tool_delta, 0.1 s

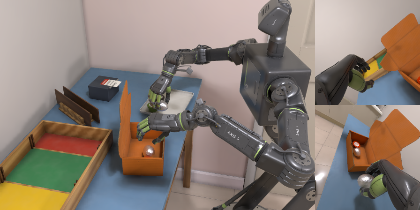R 16 853 1412, 0 100 1, -64 0 -77, 45, tips 16 15 124, 21 72 125, 4 77 125, -12 73 122, -28 72 109. L -33 716 975, -46 88 11, 86 47 -20, 32, tips 15 -23 124, 21 -71 125, 4 -71 125, -12 -71 122, -27 -73 109. Base. Camera 996, 0 52 86, 100 1 0

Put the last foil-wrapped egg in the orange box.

R513541498499501519485t500509499i500495499m500498500r499497499l500500500 L500500500500500500501t500500500i500499500m500499500r500499500l500500500 B500500500
